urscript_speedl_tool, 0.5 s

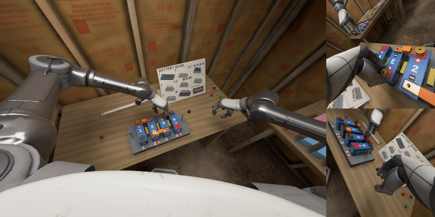R 340 568 348, 0 100 1, -78 -1 63, 29, tips 15 28 134, 26 73 135, 7 73 135, -11 44 71. L -19 620 392, -2 100 0, -96 -2 27, 28, tips 15 -28 134, 26 -73 135, 6 -72 135, -11 -43 71. Base. Head 5 55. Camera 761, 0 82 57, 100 0 0

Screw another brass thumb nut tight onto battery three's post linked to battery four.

speedl(in_tool([0.001, 0.001, 0.000, 0.00, 0.00, 0.00]), a=5) # right
rq_move(185) # right
set_thumb([0.000, 0.000, 0.000]) # right
set_index([0.000, 0.000, 0.000]) # right
set_middle([0.000, 0.000, 0.000]) # right
set_ring([0.000, 0.000, 0.000]) # right
speedl(in_tool([0.004, -0.002, -0.002, 0.00, 0.01, -1.74]), a=5) # left
rq_move(185) # left
set_thumb([0.000, 0.000, 0.000]) # left
set_index([0.000, 0.000, 0.000]) # left
set_middle([0.000, 0.000, 0.000]) # left
set_ring([0.000, 0.000, 0.000]) # left
set_base([0.000, 0.000, 0.000])
set_head([0.00, 0.00])
